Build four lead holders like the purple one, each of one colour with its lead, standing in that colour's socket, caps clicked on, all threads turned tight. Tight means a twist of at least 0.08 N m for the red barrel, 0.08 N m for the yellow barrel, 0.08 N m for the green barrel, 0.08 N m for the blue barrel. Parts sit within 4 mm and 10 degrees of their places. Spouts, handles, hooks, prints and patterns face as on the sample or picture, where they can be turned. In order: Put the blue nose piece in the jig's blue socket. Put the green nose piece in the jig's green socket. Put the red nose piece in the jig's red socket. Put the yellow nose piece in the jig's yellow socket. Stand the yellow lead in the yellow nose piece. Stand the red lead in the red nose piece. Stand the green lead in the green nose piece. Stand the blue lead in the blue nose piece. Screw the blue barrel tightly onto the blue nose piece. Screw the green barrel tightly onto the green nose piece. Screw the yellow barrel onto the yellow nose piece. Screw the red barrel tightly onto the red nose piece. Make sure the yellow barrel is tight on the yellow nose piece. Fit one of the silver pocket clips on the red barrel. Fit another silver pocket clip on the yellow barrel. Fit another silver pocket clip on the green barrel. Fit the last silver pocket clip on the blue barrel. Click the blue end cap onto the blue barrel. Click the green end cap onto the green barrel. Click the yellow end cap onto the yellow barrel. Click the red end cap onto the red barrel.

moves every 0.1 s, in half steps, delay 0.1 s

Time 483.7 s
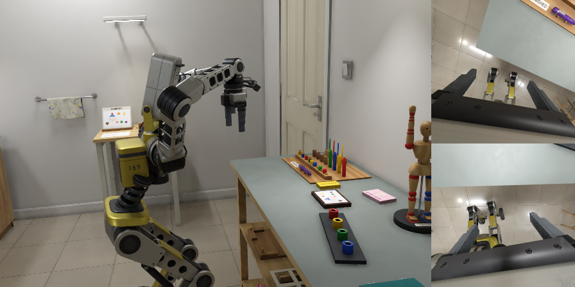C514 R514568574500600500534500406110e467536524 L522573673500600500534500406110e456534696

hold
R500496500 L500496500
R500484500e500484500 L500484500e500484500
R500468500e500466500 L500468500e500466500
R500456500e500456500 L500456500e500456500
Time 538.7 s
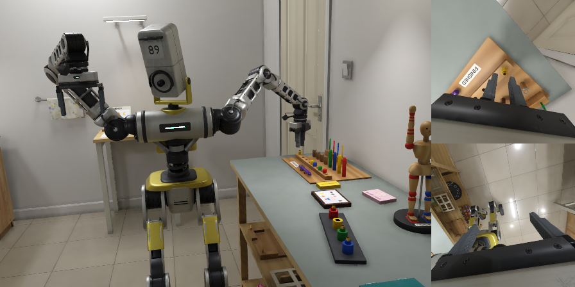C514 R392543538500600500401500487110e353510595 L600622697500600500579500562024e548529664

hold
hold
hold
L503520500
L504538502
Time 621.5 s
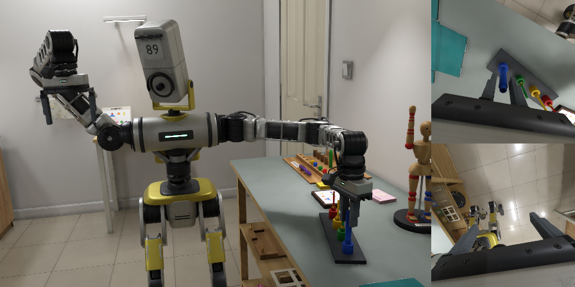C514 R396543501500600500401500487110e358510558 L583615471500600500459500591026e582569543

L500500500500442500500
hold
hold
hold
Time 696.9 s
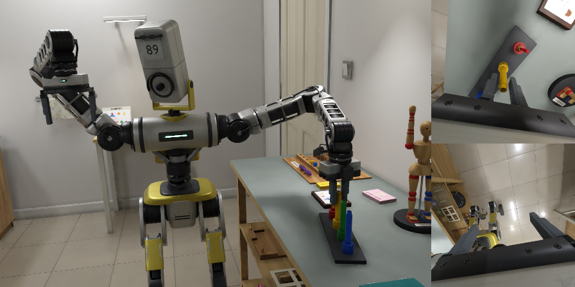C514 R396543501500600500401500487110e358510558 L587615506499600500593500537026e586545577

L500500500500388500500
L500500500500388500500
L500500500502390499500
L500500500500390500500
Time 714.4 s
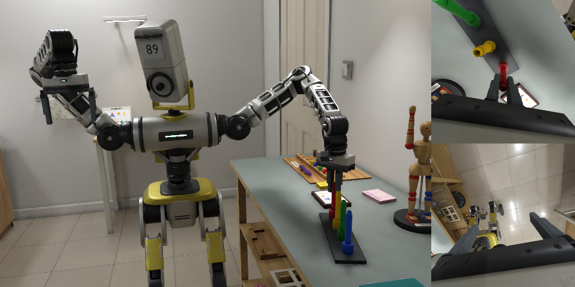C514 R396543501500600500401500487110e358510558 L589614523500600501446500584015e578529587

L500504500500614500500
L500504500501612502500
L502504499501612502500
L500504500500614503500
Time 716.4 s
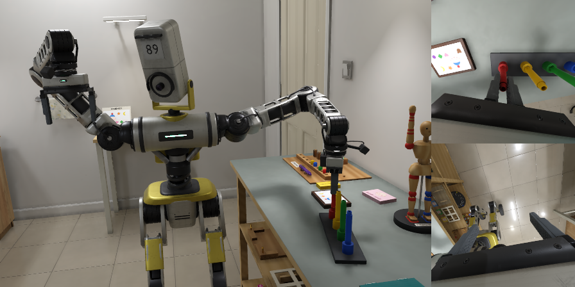C514 R396543501500600500401500487110e358510558 L589614523500600501455501410015e585547594

L500504500500610500500
L502504499501594502500
L502504499501572502511
L500502500500540500500
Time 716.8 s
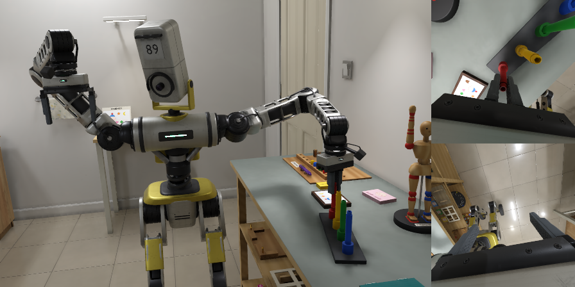C514 R396543501500600500401500487110e358510558 L589614523500600501407501463015e585549594

L500502500
hold
L501500502500496500500
L501500502500476500500
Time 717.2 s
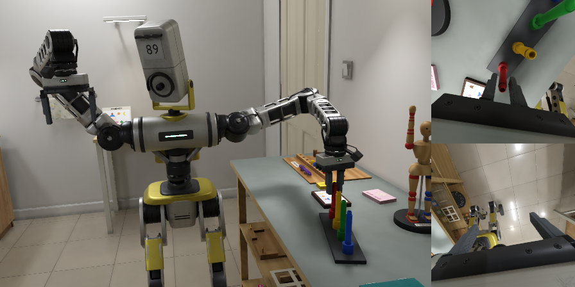C514 R396543501500600500401500487110e358510558 L589614523500600501404501474026e585549594

L500500500500448500500e501506502
L500500500500420500500
L502500499500400500500
L500498500499390498500
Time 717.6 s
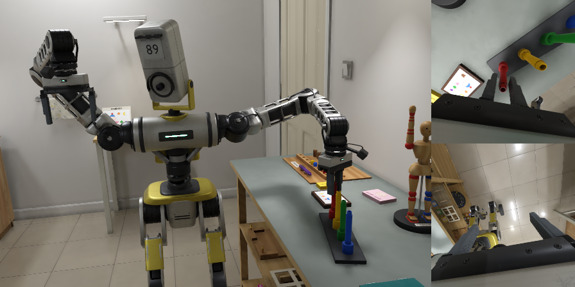C514 R396543501500600500401500487110e358510558 L589615524500600501425501434026e585549594

L500500500499388498500
L500500500500388500500
L500500500500388500500
L500500500499388498500
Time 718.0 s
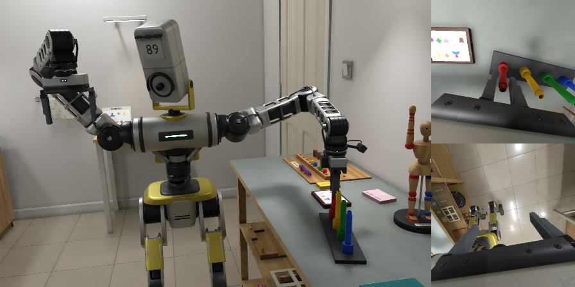C514 R396543501500600500401500487110e358510558 L590614524500600501499501400026e585547594

L500500500499390498500
L500500500500390500500
L500500500500388500500
L500500500499388498500
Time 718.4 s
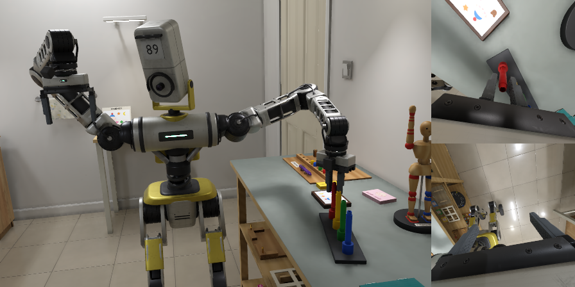C514 R396543501500600500401500487110e358510558 L589614524500600501573500431026e584545594

L500500500499388498500
L499500498500388500500
L500500500500388500500
L500500500499390498500
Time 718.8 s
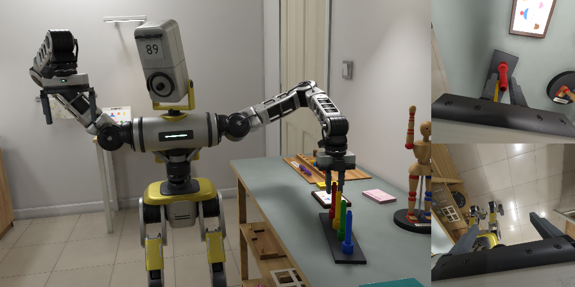C514 R396543501500600500401500487110e358510558 L589614523500600501600500508026e583542593

L500500500499390498500
L500500500500388500500e496488495
L500500500500388500500
L500500500500388500500
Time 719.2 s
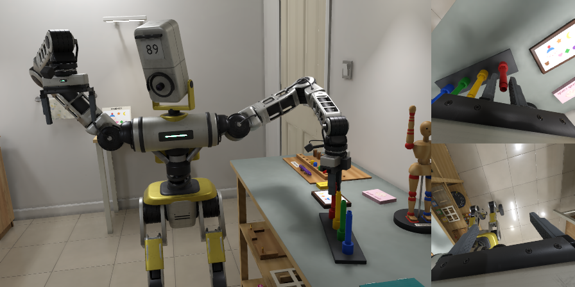C514 R396543501500600500401500487110e358510558 L589614523500600501561499579026e582539592

L500500500499388498500
L500500500499390498500
L500500500500392500500
L500500500500408500500
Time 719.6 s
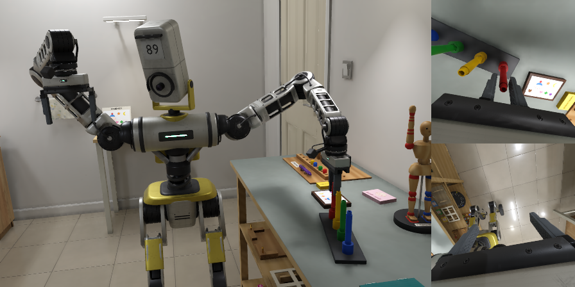C514 R396543501500600500401500487110e358510558 L589614524500600500483500598026e580534590

L500500500500432500500
L500500500500464500500
L500500500500488500500
hold
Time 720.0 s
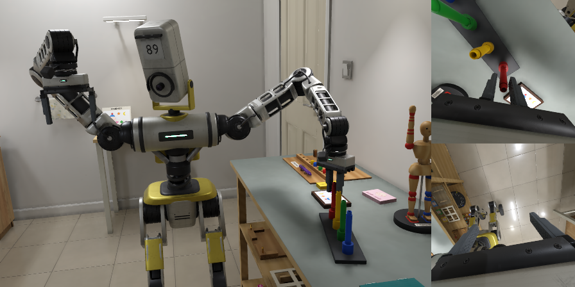C514 R396543501500600500401500487110e358510558 L589614523500600501444500583026e579530588

hold
L500500500500500500483
hold
hold
hold
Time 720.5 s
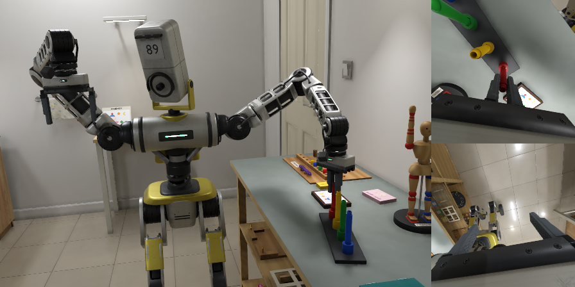C514 R396543501500600500401500487110e358510558 L589614523500600501444500583015e579530588

L500500500500514500500
L500500500500540500494
L500500500500568500500
L500500500500592500500
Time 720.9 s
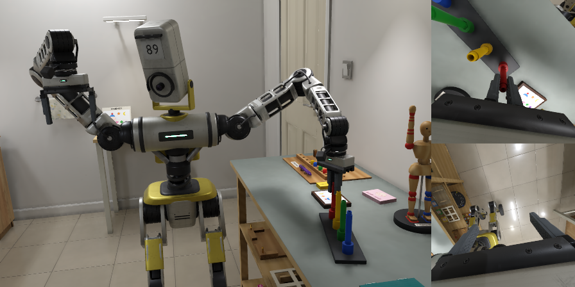C514 R396543501500600500401500487110e358510558 L589614523500600501455500589015e579531589

L500500500500606500500
L500500500500610500500
L500500500501610502500
L500500500501612502500
